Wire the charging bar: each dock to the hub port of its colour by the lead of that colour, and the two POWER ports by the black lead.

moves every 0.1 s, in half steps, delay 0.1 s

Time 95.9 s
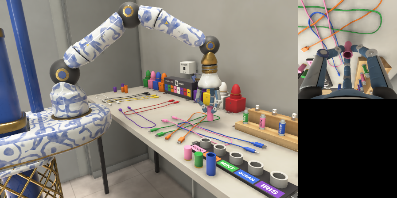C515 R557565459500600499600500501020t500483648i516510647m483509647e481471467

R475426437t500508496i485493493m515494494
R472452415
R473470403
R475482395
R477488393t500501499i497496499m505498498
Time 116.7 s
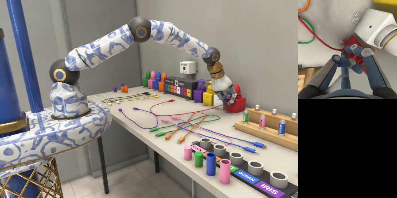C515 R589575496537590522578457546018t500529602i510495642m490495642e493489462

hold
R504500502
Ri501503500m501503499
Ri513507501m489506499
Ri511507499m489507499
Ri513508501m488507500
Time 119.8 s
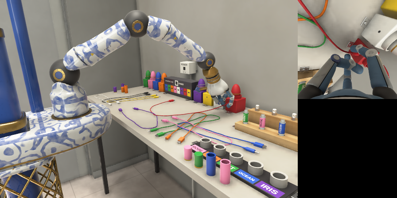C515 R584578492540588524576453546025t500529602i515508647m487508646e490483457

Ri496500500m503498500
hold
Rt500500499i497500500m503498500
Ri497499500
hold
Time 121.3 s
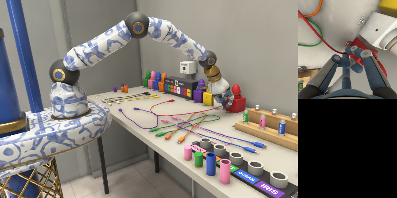C515 R586577493540589524576454545014t500528603i507500644m491501645e491485458

hold
Ri489498493m511498493
Ri482495487m518495488
Ri482496487
Ri483499489m516500491
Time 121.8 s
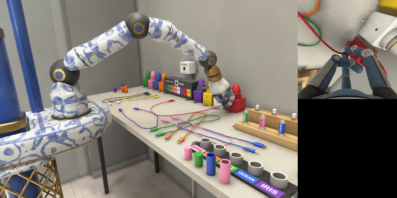C515 R586577493540589524576453545014t500528603i507496641m492496642e491485459

Ri484501491m515502492
hold
Rm515502493
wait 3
R508498506
R516498511
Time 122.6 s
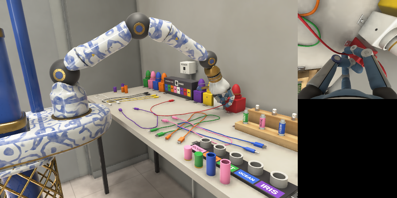C515 R587577494540589524576454545014t500528603i506495640m492496642e492486459

R519496513
R523496515
R525498517
R527498517
R523498517
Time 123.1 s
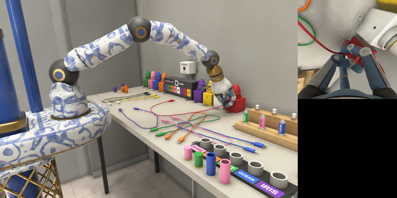C515 R589577495539589524576454545024t500528603i507485636m492486638e493489461

R519498515
hold
Rt500500499
hold
R523498517
R529498521
hold
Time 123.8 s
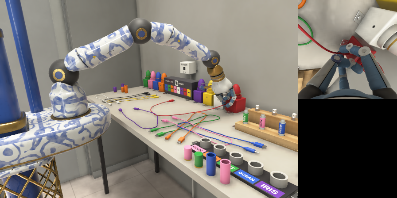C515 R590577495539589523577455545028t500528602i507482634m492483636e494491462

hold
hold
hold
R504494502
R488494491
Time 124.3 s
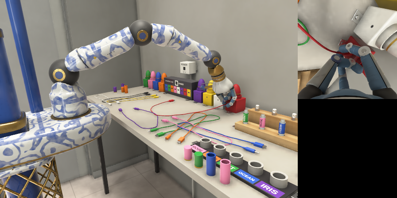C515 R591577496539589524576454545028t500528602i507483635m492483636e494490462

R479496487
R477494485
R484494489
Ri483498489m516500491
Rm516497490
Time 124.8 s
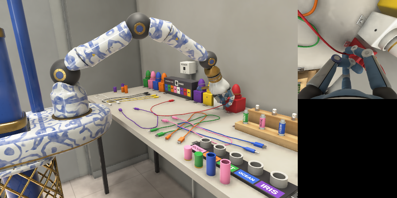C515 R586577494540588524576453545013t500528602i507499642m492499643e491485459

Ri483495488m516496490
Ri505504502m495504501
Ri512507500m489507499
Ri511507499
Ri511507498m488507498
Ri508507503m493506503
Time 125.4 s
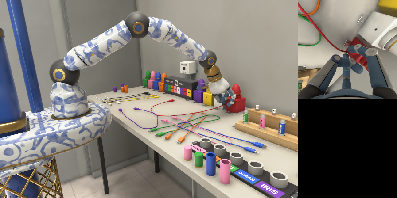C515 R586577493540588524576453545025t500528602i516504641m483505642e491485459

Ri503505505m498504504
Ri499503505m502502504
Ri496501503m503501502
Ri497500501m503501501
hold
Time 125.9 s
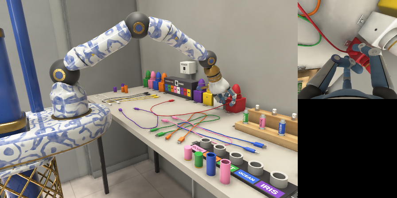C515 R586577493540588524576453545032t500528602i520511647m480510646e491485459

Rm501500500
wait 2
R479490487
R453478480
R430454499500502504500
R420440534498502506500
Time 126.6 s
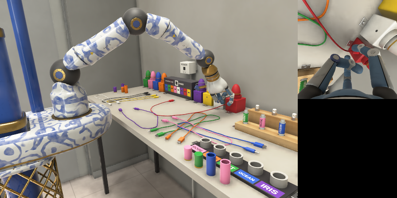C515 R580574491540588524576453545031t500528602i519510647m482511647e486476457

R418446572496500508500
R421462594496500510500
R425478607496500510500
R425484610496500510500
R425490609496502510500
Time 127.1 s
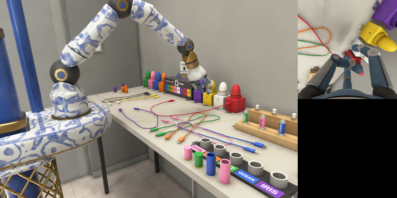C515 R558563512534592521579460547031t500528602i519510647m482511647e473463472

R425494609494502510500
R425498609494500508500
R425500609496500508500
R423506608496500508500
R427518605496500508500
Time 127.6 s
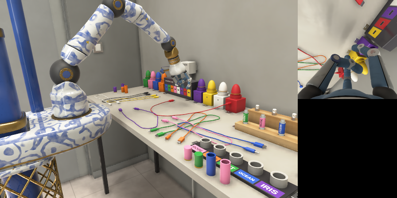C515 R540563538528595516582468547031t500528602i519510647m482511647e466462487

R435542593498500508500
R448564576498500506500
R468566545498500504500
R489550516
R498526500
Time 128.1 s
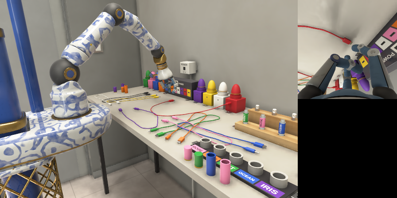C515 R524576560523597512584474548031t500528602i519510647m482511647e464470503

R500508498
hold
hold
hold
R496508500500504500500
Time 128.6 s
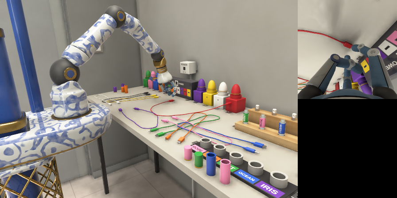C515 R525578559523597513584474548031t500528602i519510647m482511647e464471504

R494516500500508500500
R494524502500510500500
R498526500502510500500
R500526500502508500500
R500520500
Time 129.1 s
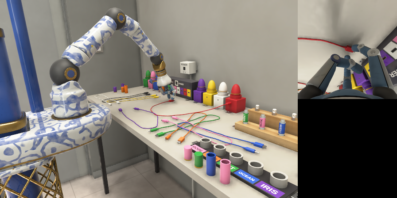C515 R524584559523597512587474541031t500528602i519510647m482511647e464473507

R498512500
R498508500
hold
hold
hold
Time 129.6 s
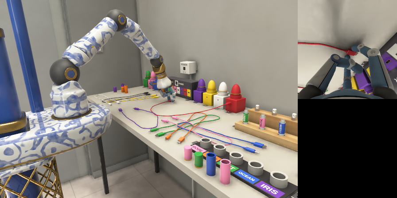C515 R523586559523597512588474541031t500528602i519510647m482511647e465474507

R500500498
hold
R500502500
hold
R500500500i499500500
Rm501500500
Ri498500500
hold
R500498500
Rm501500501
Ri501500500
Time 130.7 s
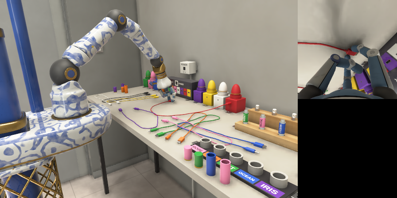C515 R523586559523597512587474541030t500528602i517510647m482511647e465474507

Rm499500500
Rm499500499
hold
hold
Ri496497500m505497500
hold
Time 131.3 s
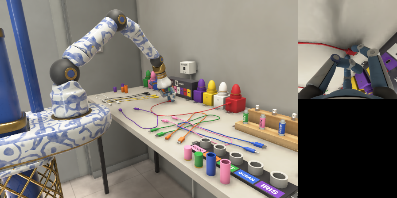C515 R523586559523597512588474541029t500528602i517510647m482510646e465474507

hold
hold
Ri496498499m503498499
Ri494498499m504498500
Ri493498498m505498499
Ri492498498m506498499
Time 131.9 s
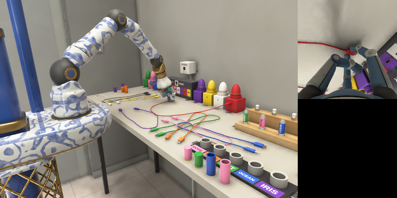C515 R523586560523597512587474541024t500528602i514508647m486507647e465474507

Ri492498497m507499498
Ri491498496m508499497
hold
hold
Ri483491490m517491490
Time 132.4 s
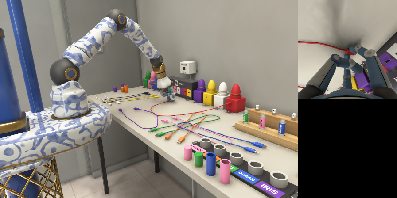C515 R523586559523597512587474541023t500528602i513507647m486507648e464474507

Ri482490488m519490488
Ri482492489
Ri483497491m517496491
Ri483500492m517499492
hold
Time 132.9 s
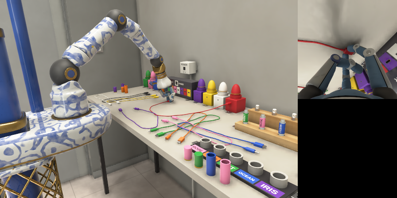C515 R523586559523597512587474541020t500528602i513501645m487501645e465474507

hold
hold
hold
R500484500
R500470500498500500500
R498468500
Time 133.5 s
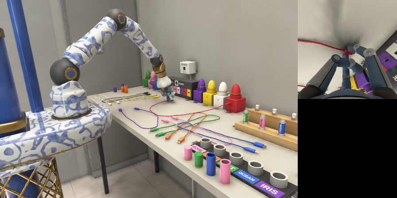C515 R523583559523597511587474541020t500528602i513501645m487502645e464473507

R500476502
R500488500
hold
hold
hold
R506482500502498498500
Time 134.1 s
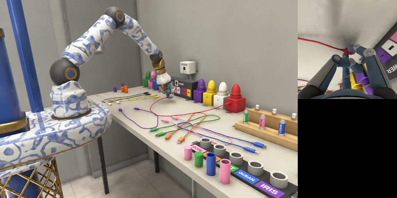C515 R523580559523597511587474541020t500528602i513501645m487502645e463471506

R518468503502496494500
R546474510505490486500
R569490519507486480500
R563502521505490486500
R545502518502494492500
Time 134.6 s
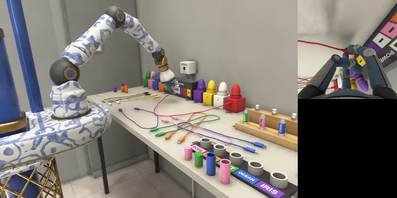C515 R534575562532593516581464546020t500528602i513501645m487502645e466473505

R523502513
R512502507
R506500502502500498500
hold
R502500500
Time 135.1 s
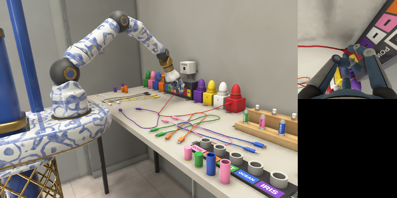C515 R539576565534592518580462547020t500528602i513501645m487502645e467476506

hold
R500500500
hold
R500498502
R508500504
R514500509
R516502509500498500500
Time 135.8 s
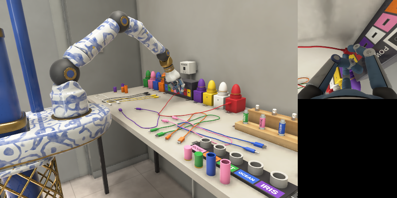C515 R540576566534592518580462547020t500528602i513501645m487502645e468477506

R514500509
R512500507
R512498507
R512498507
R510500506
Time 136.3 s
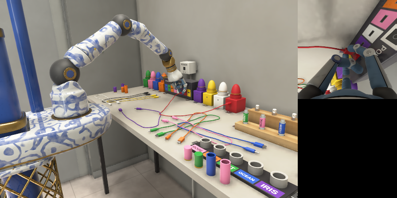C515 R544576568534592518579462548020t500528602i513501645m487501645e470480507

hold
hold
R504500502
hold
R504500502502500498500
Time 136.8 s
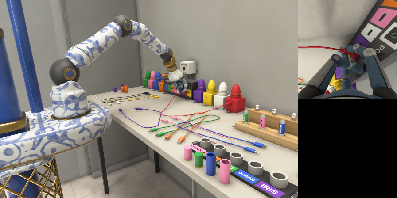C515 R544576568534592518579462547020t500528602i513500644m486500645e471481507

R508500504510500490500
R512500505517500483500
R512500505509500478500
R512500509499500478500
R510500508504500490500
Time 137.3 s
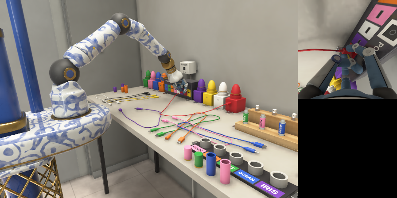C515 R546576569544587524574450545020t500528602i513497643m487499644e466478509

R506500502514500503500
R500500496508500502500
R496500496498500498500
R494498498494500496500
R496496498
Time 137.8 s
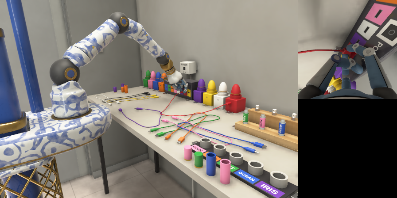C515 R545576569546585527573447543020t500528602i513499644m487500645e466477509

R498496498
hold
hold
R496498496
R494500496
R494500496
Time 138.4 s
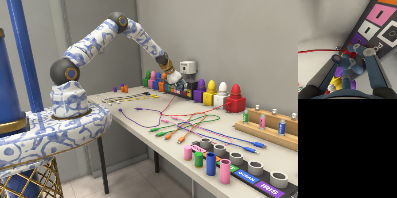C515 R545576569546585526573447544020t500528602i514501645m487502645e465476509

hold
hold
hold
Ri503503500m496503500
Ri510506500m490506500
R498498498i512507499m488507499
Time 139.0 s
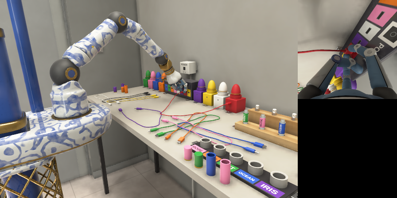C515 R544576568546585526573447544025t500528602i516505645m484506645e465476509

Rm491505500
Ri500502501m500501501
Ri494500502m505499502
Ri493500502m507499501
Ri495500501
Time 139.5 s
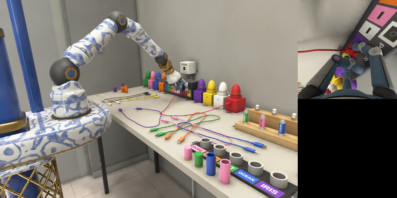C515 R544576568546585526573447544031t500528602i520509646m481509647e465476509

Ri497500500
Rm501500500
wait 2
R481492487500498502500
R457484472500492502500
R428478456498478504500
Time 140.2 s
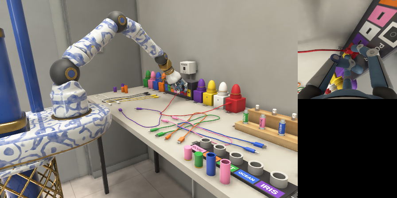C515 R542575566545585526573448545028t500528602i517509647m483509647e463472506

R408482448496466506500
R400488447494458508500
R398494451494454510500
R400498453492450510500
R402498455492448510500
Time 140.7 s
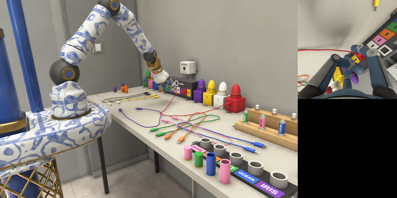C515 R517572554531588536555453569028t500528602i517509647m483509647e461457486

R404496457492446510500
R404496459490444508500
R404496461490444506500
R402498461490444506500
R402498461490444506500
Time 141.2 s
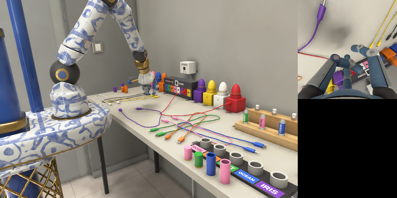C515 R491571543509592537517462591028t500528602i517509647m483509647e462453468

R402496461490446504500
R398496461490448502500
R396498463490450502500
R403510467490456502500
R415524474492462502500
